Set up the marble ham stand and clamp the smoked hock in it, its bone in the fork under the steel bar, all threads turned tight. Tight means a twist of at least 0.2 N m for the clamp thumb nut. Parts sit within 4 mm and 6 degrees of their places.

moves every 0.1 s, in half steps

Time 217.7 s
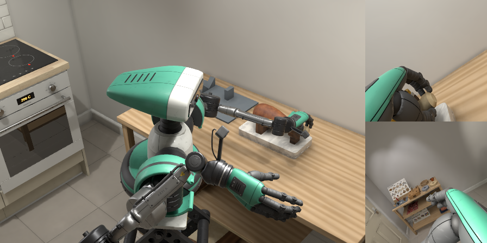C534 R547704461590538522527492404096t515488623i521606624m504606625r487607622l472604602e431736449 L608807664535586537442551436030t514476624i524431625m505430626r490458556l478459551e506779679

Lt500501500i500498500m500498500
Lt500505500i500494500m500494500r500501501l500501501
Lt500509500i500492500m500492500r500503503l501502503
Lm501494499r500502506l500502505
Lt501504500i499497500
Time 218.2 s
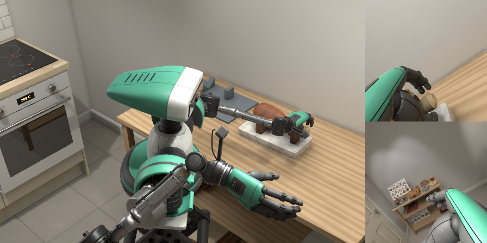C534 R546704461590538522527492404096t515488623i521606624m504606625r487607622l472604602e431736449 L608807664535586537442551436043t514482624i524424625m505423626r490460558l479460553e506779679

Lr500500503l500500502
L494488496r500500502l501500502
L486470488r500500502
L480452480r500500502
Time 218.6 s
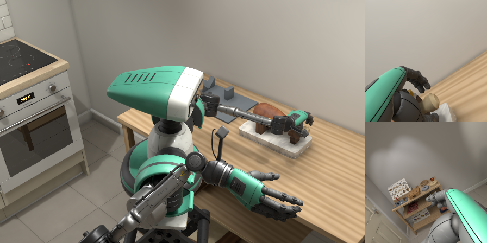C534 R547704461590538522527492404096t515488623i521606624m504606625r487607622l472604602e431736449 L607804663535586537442551436047t515484624i524422625m506422625r490460563l479461557e505778680

L476438474t500501500i500499500m500499500r500500502l500500502
L476428472502500498500t500506500i500493500m500494500r500500502
L476418472508500494500t500512500i500488500m500488500l500500502
L476414474512500490500t500514500i500486500m500487500
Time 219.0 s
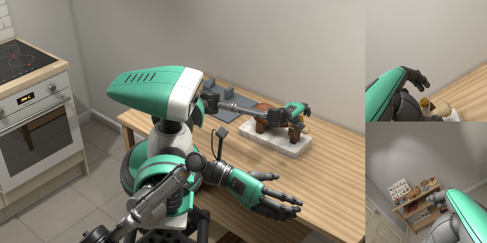C534 R546704461590538522527492404096t515488623i521606624m504606625r487607622l472604602e431736449 L602788657537584539443554438059t515490624i524416626m506416625r490460566l479461559e507776680

L480414478514500488500e516482502
L484428482514500490500m500496500
L488446488510500494500
L494468492506502496500
